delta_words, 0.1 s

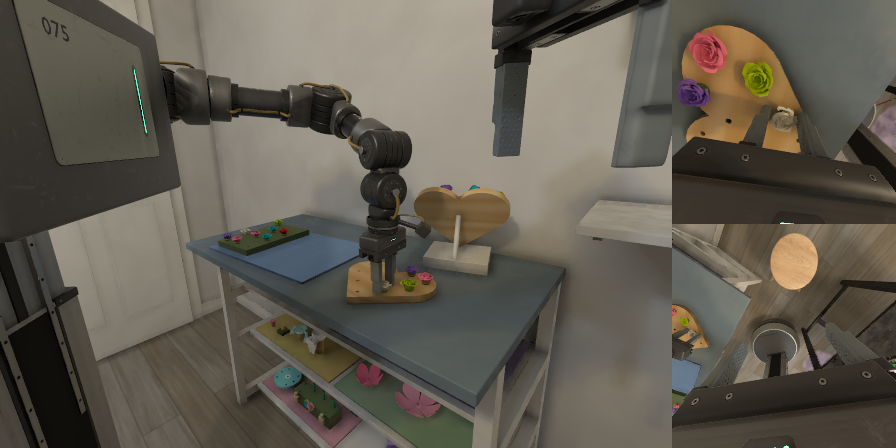R 153 9 226, 0 100 0, 4 0 -100, 110. L 90 309 633, 0 100 0, -67 0 -74, 38. Camera 345, -1 26 97, 100 5 0

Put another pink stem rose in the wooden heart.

R right 0 tipaway 0 L up 8 tipaway 0
